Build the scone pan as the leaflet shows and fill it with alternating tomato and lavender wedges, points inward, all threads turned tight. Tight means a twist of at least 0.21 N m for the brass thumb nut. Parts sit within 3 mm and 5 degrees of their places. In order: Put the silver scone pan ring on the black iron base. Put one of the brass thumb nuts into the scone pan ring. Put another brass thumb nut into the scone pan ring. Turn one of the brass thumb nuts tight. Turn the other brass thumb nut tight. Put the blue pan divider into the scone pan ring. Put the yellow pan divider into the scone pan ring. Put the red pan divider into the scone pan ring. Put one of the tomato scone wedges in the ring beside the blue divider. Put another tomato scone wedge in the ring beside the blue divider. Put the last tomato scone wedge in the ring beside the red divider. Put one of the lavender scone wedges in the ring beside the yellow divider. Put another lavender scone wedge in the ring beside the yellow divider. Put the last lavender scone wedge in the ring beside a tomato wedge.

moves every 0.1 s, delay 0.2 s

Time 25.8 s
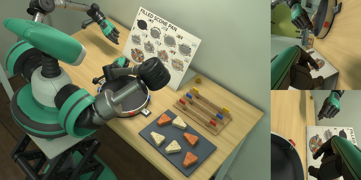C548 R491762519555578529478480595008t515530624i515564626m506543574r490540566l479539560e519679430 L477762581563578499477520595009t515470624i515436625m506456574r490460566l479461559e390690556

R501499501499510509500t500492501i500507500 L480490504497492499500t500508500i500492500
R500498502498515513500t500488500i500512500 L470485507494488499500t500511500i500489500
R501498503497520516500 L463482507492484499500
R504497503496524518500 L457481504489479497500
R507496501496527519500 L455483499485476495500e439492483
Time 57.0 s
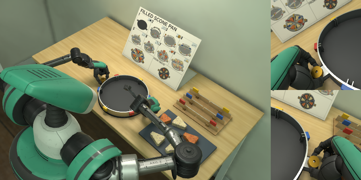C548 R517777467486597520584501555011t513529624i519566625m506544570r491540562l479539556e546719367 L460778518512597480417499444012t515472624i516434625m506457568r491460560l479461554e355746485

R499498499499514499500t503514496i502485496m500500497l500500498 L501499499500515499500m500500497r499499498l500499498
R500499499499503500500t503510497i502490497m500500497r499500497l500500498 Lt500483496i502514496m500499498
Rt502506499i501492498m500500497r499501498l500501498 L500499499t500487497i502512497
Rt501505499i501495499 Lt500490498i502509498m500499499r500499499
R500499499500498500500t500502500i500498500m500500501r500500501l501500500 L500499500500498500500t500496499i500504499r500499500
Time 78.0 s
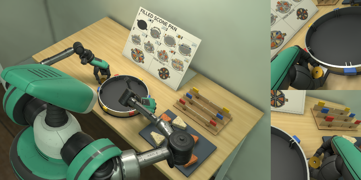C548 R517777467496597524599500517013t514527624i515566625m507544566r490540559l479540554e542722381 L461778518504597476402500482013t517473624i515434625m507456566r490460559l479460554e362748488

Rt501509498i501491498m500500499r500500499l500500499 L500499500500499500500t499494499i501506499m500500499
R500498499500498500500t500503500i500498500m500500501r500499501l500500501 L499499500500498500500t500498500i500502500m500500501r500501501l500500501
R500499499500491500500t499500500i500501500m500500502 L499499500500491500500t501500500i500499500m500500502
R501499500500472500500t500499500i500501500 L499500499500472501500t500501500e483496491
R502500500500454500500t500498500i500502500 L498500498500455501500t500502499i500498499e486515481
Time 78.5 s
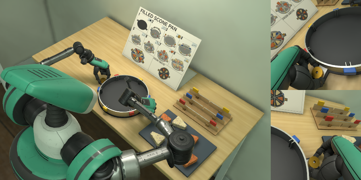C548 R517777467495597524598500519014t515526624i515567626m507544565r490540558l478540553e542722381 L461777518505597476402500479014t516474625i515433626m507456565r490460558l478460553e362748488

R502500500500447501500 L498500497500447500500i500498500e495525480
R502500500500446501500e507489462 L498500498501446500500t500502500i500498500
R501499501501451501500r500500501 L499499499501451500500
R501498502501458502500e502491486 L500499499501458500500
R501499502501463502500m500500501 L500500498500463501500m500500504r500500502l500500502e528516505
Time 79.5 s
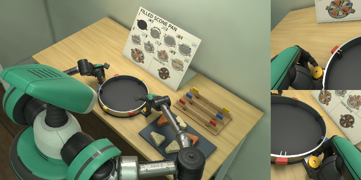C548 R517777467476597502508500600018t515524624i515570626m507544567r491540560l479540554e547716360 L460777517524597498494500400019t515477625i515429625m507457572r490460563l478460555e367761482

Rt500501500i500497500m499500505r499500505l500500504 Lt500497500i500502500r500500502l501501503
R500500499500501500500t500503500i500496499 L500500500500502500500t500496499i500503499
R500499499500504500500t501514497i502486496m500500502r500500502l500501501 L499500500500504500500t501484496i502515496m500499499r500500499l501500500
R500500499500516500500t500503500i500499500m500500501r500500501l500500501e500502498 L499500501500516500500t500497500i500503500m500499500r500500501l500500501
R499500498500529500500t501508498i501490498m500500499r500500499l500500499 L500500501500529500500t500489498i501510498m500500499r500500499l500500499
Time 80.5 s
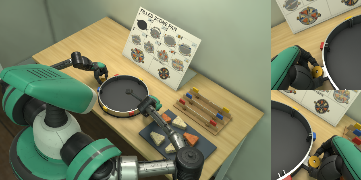C548 R517777467482597516566500575012t515528624i515567625m506543570r490540563l479539557e547718362 L460778518517597484435499424011t515471624i517433625m507456571r490460563l479461557e357752482

R498499500499542499500t502516496i501482495m500500497r500500497l500500498 L503499501500542498500t502482494i500520494m500500497r500500497l500500498
R498499500500521499500t502516496i501483495m500500497l500500498 L502499500500521499500t501485496i502515496m500500497r500500497l500500498
Rt503516496i501484495m500500497r500501497l500500498 L501499499500506499500t500488497i502511498m500500497l500500498
R500499499499501500500t503513497i502486496m500500497l500501498 Lt498491498i501507498m500500497r500499498l500499498
Rt502510498i501489497m500501498 Lt499493498i501505499m500499498
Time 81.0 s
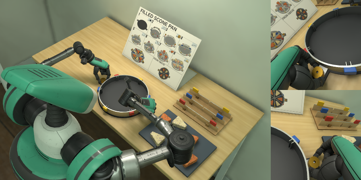C548 R517777467496597525599500517013t515527624i516566625m506543565r490540559l479540553e542722381 L461777518504597476402500482013t517473624i515434625m507456565r491460559l479460553e363750488

Rt501508498i500491498r500501499l500501499 Lt499495499i500503499r499498499
R500499500500499500500t500504499i500495499 L500499500500499500500t500497500i501502500m500500501r499500500
R500499500500497500500t500501500i501500500m500499501r500500501l500499501 L500499500500497500500t500499500i500501500r500501501l500501501
R500499500500484500500t500499500i501501500r500499501l500499501e506493485 L499500500500485501500t500501500i500499500
R501500500500464501500t500499500 L498501499500465501500i500499500e482500487
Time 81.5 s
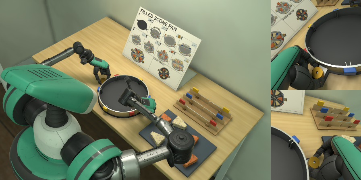C548 R517777467496597524598500518015t515526624i515567626m506544563r490542557l478541552e542722381 L461777518505597476402500480015t516474625i515433625m507456564r490459558l478459552e362750487

R502500500500450501500t500498500i500502500 L498500498500450501500t500502500i500498500e484510482
R502500499500446501500t500498500i500502500 L498499497500445500500t500502500i500498500
R501500500500448501500e506490466 L499499498501448500500i500498500
R501500501501454501500 L499500499501454500500
R501499502501460501500t500499500 L500500499501460501500
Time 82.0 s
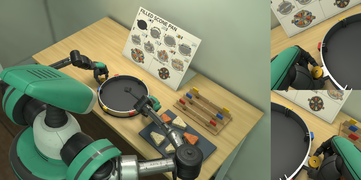C548 R517777466480597511552501585018t515524624i516571626m506543564r490541558l478541553e547717362 L460777517521597487449499414019t515477625i515430626m507456565r490460558l478460552e358754481

R501499502501467501500 L500499498500467501500m500501503r500500502l500500502e527515505
R501499501502481501500m500500503r500500502l500500502 L500499498500481501500m500500506r500500504
R500499500m500500506r500498503l501498503 Lm499500506r500501504l501501505
Rm500500506r500500505l501498503 L500500500m499500506r500500502
Ri499500500m500500506r500500504l501498503 L500499500500500500500m500500502r500500502l500501504
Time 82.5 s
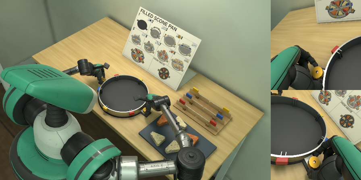C548 R517777467476597502508500600019t515523624i516570626m506543566r490540559l478540554e547716360 L460777517524597498494500400019t515477625i515429626m507457569r490460561l478460554e366760482

Rt500504500i499496500m500501505r500501505l500500504 Lt500495500i500505500m500500503r500499504l500500503
R501500500500502500500t500507499i500492499m500501503 L500500500500502500500t500492499i501507499m500500501r500499503l500500501
R500500499499508500500t500501500i500498500 L500500500500509500500t500499500i500501500m500500502l500500501
R499500498499521500500t500501500i500497499e500507497 L499500501500522500500t500495499i500506499
R499500498500533500500t500507499i501490498m500500499r500500499l500500499 L499500502500533500500t500489497i501512497m500500498r499500498l500500498
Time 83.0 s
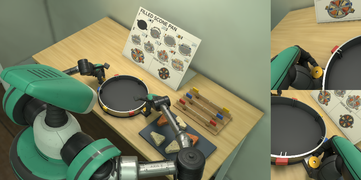C548 R517777467476597503513500599014t515526624i515568626m506544574r490540566l478539559e547716360 L460777518524597497488500401014t516474625i516432625m506457574r491460566l479461559e365759482

R499500498500540499500t501514496i502483495m500500497r500500497l501500497 L500500501500539500500t501482495i502518495m500500497r499500497l501500497
R499500498500546499500t502517495i503480494 L501500501500545499500t500482495m500500497
R499500498500550499500t501513496i502483495m500500497r500500497l501501497 L501499501499550499500t500485496i503516496m500500497r500500497l501499497
R498499499500552499500t501511497i502485496m500500497r500500497l501501497e491507544 L502499501499552499500t500487496i503514496m500500497r500500497
R498499499499551499500t500510497i501487496m500500497 L502499501500551499500t500490497i502512497m500500497l501500498
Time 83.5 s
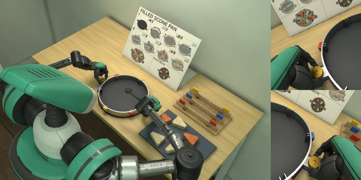C548 R517777467483597517572500570012t515528624i516567625m507544571r491540563l479539557e547720363 L460778518516597483430499429012t516472624i515433625m506457571r490460563l479461557e356750483

R498499499499535499500m500500497r499500497l500500498 L502498501500536498500t500491498i501510498m500500497r500499497l500500498
R499499499499515499500t501511498i501489497m500500497r499500497l500500498 Lm500500497l500500498
Rt502512497i502488497m500500497 L500498499500503499500m500500497r500499497l500500498
Rt502514497i502487497m500500497r500501498l500501498 Lt499492498i500506498m500500497l500499498
Rt501512497i502488497m500500497r500501498 Lt499496499i500503499m500499498r500499499l500499499
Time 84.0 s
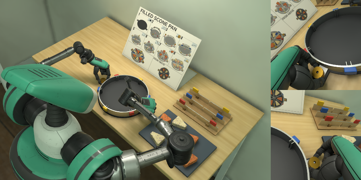C548 R517777467496597524599500516013t515527624i515566625m507544566r490540559l479540553e542724381 L461778518504597476402500482013t516473624i515434626m507457566r490459558l479460553e362749488

Rt501511498i502489497m500501498l500501499 Lm500499501r500499501l500499501
Rt500508498i501491497r500501499l500501499 Lm500499503r500500502
Rt500507499i500492498 Lm500500503l501500502
Rt500506498i500493498r500502499
Rt501508498i501492498 L500498500
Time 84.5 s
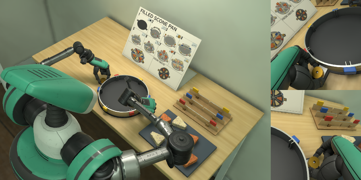C548 R517777467496597524599500516014t515526624i515566625m507545563r490542556l478542551e542724381 L460778518505597476402500482014t515474624i515433625m507456567r490459559l479459554e362749488

hold
Rt501510498i502490498
Rt501512497i502488497
R500499499500499500500t500507498i501493498 L500499500500499500500t500497499i501502499m500500501r500500501
R500499499500497500500t500501500i500499500 L500499499500497500500t500499500i500501500m500500501r500500501
R500499500500488500500t500499500i500501500 L499499499500488501500t500501500i500499500m500500499r500500499
R501499500500469501500t500498500i500501500e511492469 L499499499500469501500t500501500i500498500m500500499r500500499e483498489
R502500500500453501500t500497500i500502500 L498499498500453501500t500502500i500498500e487517480
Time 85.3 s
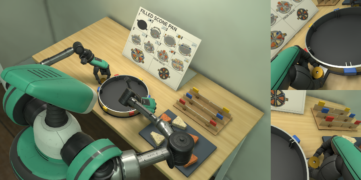C548 R517777467495597523598500521015t516526624i515567626m507545563r490543556l478542551e542724380 L461777518505597476402500478015t515475624i515433625m507456567r490459560l479459554e362749488

R502500499501447501500 L498499497501447500500i500498500e496525481
R502500500501448501500t500499500e507490463 L498500498501448500500
R501499501501454501500 L499500499501454500500
R501498502501459501500t500501500i500499499e501491490 L500500499500459501500
R501499502501464501500 L500500499500463501500m500500503r500500502l500500502e527514506
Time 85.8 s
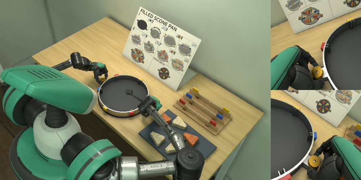C548 R517777467479597509542501591019t516523624i515570626m507545563r490543556l478542551e547718360 L460777518523597490459500409019t515477625i515430625m507456566r490459559l479459554e359757481

R501499502501477501500 L500499499501477501500m500500505r500500503l500502503
R500499501501491501500 L500499499501491501500m500500506r500500503
Ri500501500m500499504r500499502l500499501 Ll500501503
Rt500499500m500500506r500496504l500498505 Lr500500502
Rm500500506r500498506l500499504 Lm499500502
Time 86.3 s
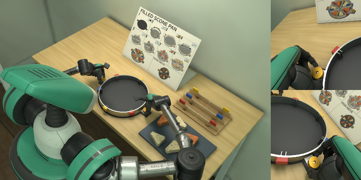C548 R517777467476597502507500600018t516524624i515569625m507545564r490543556l478541551e547717360 L460777518525597499495500400019t515477625i515430625m507456572r490459563l479461557e367761482

Rm500500506r500499504l501498504 Lr500500502l500500501
Rm499499505r500500502l501499504 L500501500
R500500499m499500502r500500502l501499504 Lr500501501
Rm500500502r500500502l500501503 Lr500501501
Rr500500502l500500502
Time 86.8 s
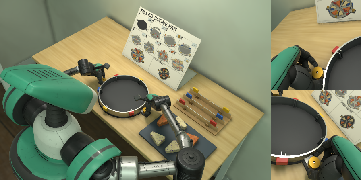C548 R517777467476597502508500600019t516523624i515570625m506544573r490540562l479539557e547717360 L460777518524597499494500400019t515477625i515430625m506457574r490459565l478461559e367761482

Rr500500502l500500501
Rr500500502
R500500500500501500500t500504500i500497500 L500500500499501500500t500496500i500504500
R500499500500503500500 L500500500500503500500t501490498i501509498m500500499
R500500499500511500500 L500500500500511500500t500498500i500501500m501500500
R499500498499525500500t500504499i500496499e500502498 L500500501500525500500t500495499i500505499
R499500498499535499500t501519494i502482494m500500498r500500498l500501498 L500500501500535500500t500486496i501514496m500500498r500500498l501500498
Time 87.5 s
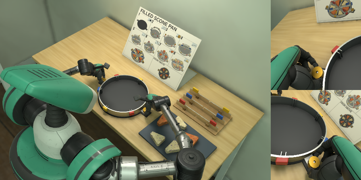C548 R517777467476597502510500600016t516526624i515569625m507544574r490540566l479539560e547717360 L460777518524597498492500400015t515474624i516432625m506457574r490460566l478461559e367761482

R499500499500542499500t503531488i505469488m500500497r500500497l501500497 L500499501500542499500t501476492i503524492m500500497r500500497
R499499499500548499500t504532486i506467485m500500497l501500497 L501499502499548499500t502475491i504525491m500500497l501499497
R499499499500552499500t504532487i506468487m500500497r500500497l501501497e494505537 L501499502499552499500t501478493i504523492m500500497r500500497e498485509
R498499499500554499500t504531488i506470488m500500497r500500497l501500498 L502499502499553499500t501480494i504521493m500500497r500500497l501500498
R498498499500548499500t503528490i505473490m500500497l500500498 L502498501500548498500t500482495i503519494m500500497l500500498
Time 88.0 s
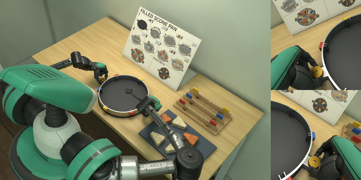C548 R517777467482597516569501572011t515529623i515567624m507544571r490540563l479539557e547720364 L460778518517597483432499426011t516471624i515434625m507456571r490460563l479461557e356750483

R499499500499528499500t502524492i504478493m500500497r500500497l500500498e490503529 L502498500500529498500t500484495i502517495m500500497r500500497l500500498
R500499500499509499500t502518494i503483495m500500497l500500498 Lt499486496i501514496m500500497l500500498
Rt503514496i499487496m500500497r500501497l500501498 Lt499487497i502512497m500500497r500499497l500499498
Rt504511497i500489497m500500497l500501498 Lt499491498i502508498m500500497l500499498
Rt503508498i500492498 Lt499496499i501504499m500499498
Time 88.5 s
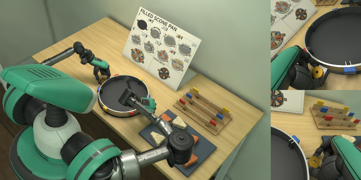C548 R516777467496597524599500516012t514529624i516567625m507544566r491540559l479540553e542722381 L460778518504597476402500482012t516473624i515434625m507456566r491460559l479460553e363750488

Ri501493498m500501498r499501499l500501499 Lt499497499i500503499m500499500r499499500
Rt502510498i501492498 L500498500t499496499m500500502r499499501l500500501
Rt502513497i502489497r499502499 Lt500494499i501504499m500500503r499499502l500500502
Rt502517496i502486496 Lt500492498i501506499m500500501l500500501
Lt500491498i501507499m500500499r500500499
Rt503517495i502485496 Lr500499498l500500499
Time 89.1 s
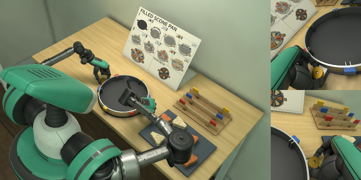C548 R517777467496597524599500517013t515528624i515567625m507545563r490542556l478541551e542722381 L461777518504597476402500482014t515474624i515433625m507456566r490458559l478459553e363750488

Rt503515496i502487496 Lt500493499
R500499500500499500500t501507499i501494499 L501499500500499500500t500497499i500503499r500499500
R500499500500496500500t500499500i500501500 L500499500500496500500t500501500i500499500m500500501r500501501l500500501
R501499500500481500500i500501500 L499499500500480500500i500498500
R502500500500460501500t500498500i500502500e513493461 L498499499500461501500t500501500i500497500e482504486
R502500500500448501500i500502500 L498500497500450501500t500501500e488515482
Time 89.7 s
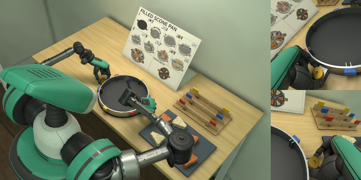C548 R517777467495597523598500519014t515527624i515567625m507545563r490543556l478541551e542722380 L461777518505597476402500479015t515475624i515433625m507456565r490457558l478459553e362750487

R502500499500445501500i500501500 L499500497500445501500
R502500500501449501500i500499500e504489471 L499499498501448500500m500500503r500500502l501500501
R501500501501456501500t500498500i500499500m500499502r500499502l500499502 L500500499501456500500m500500504r500501504l501501502
R501499502501461501500 L500500499500461501500l501501502
R500499502501469501500 L500500498500469501500i500499500m500500504r500501503l501502503e525512506
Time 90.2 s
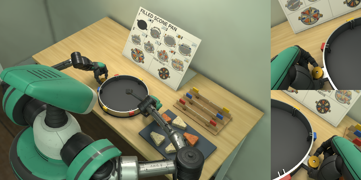C548 R517777466479597510549501587017t515525624i515570625m507545563r490543556l478541551e547717361 L460777517521597488453500412018t515476624i515430625m507456566r490458559l478459554e358755481

R500499501501484501500 L500499498501484501500m499500502r500500502
R500499500501496501500m500500503r500500502l501500501 Lm499500502r500500502l500501502
Ri500501500m500500505r500498503l501499502 Lm500500502r500500502l500500502
Rl501499502 Lm500500502r500500502
Rm500500503r500500502 Lm500500502r500500502
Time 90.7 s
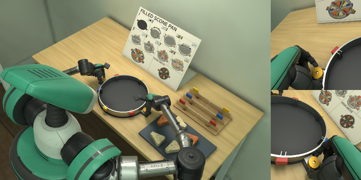C548 R517777467476597502508500600018t515523624i515569625m507544566r490541559l478540554e547717360 L460777518524597499494500400019t515476624i515429625m506456572r490460564l479462558e367760483

Rm500500503r500501503l500500503 Ll500500501
R500500499m499500504r500501503 L500501500m500500501
Rm499499503r500500502l500500503
Rm500500502r500500502 L499501500
Rr500500502
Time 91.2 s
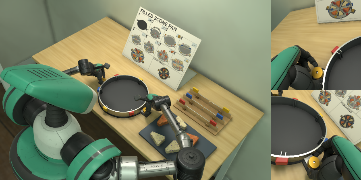C548 R517777467476597502508500600018t515523624i515570625m507544572r490541563l478539557e547717360 L460777518524597499494500400019t515476624i515429625m506456574r490460566l478461559e367760483

Rm500500501l501500501
Rt500503500i500498500 Lt501497500i500502500
R500500500500501500500t500505500i500495500 L500499500500502500500t501496500i500504500
R500500500500505500500t500503500i500498500 L500499500500505500500t500496500i500504500
R499500499499517500500t501515496i501485496m500500498r500500499l500500499e500506498 L500500500500517500500t500497499i500502499
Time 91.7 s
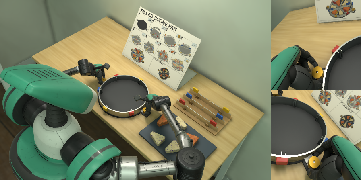C548 R517777467476597502508500600017t515525624i516570625m506543574r490541566l479539559e547717360 L460778518524597499494500400017t515475624i515430625m506457574r490460566l478461560e367760483

R499500498499530500500t503527490i504474490m500500497r500500497l500500497e500512498 L500500501499530500500t501488497i501511497m500500498r500500498l501499498
R499500498500538499500t503528489i504472489m500500497 L500500502499538500500t501482495i502516495m500500497r500500497
R499499498500544499500t504526491m500500497r500500497l501500497 L500499502500544499500t501478493i503520494m500500497l501499497
R498499499500549499500t504524492i503474491m500500497r500500497l501501498 L501499502500549499500t501474490i504525491m500500497r500500497e489481504
R498499499500552499500t503523492i504476492m500500497l501501498 L502499502499552499500t501472489i504527490m500500497r500500497l501500498
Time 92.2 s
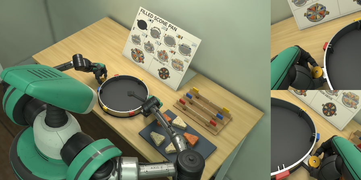C548 R517777467479597512553501585011t514529624i515567625m506543571r490541563l479539557e547720360 L460778518519597487448499414012t516472624i515433625m506456572r490459564l479461558e358753483

R498499499500553499500t503520493i504479493m500500497r500500497l500500498e487506549 L502499502499552499500i504527489m500500497l500500498
R499499499500541499500t502516495i503484495m500500497l500500498 L502498501500541498500t501473490i505526491m500500497r500500497l500500498
R499499500499520499500t502513497i502487497m500500497r500501497l500500498 L502498500500521498500t500476491i504523492m500500497l500500498
Rt502511497i501489497m500500497l500501498 L501498500t500478493i503519494m500500497r500499497l500499498
Rt503511497m500501498r500501498 Lt500482494i501516495m500500497r500499497l500499498
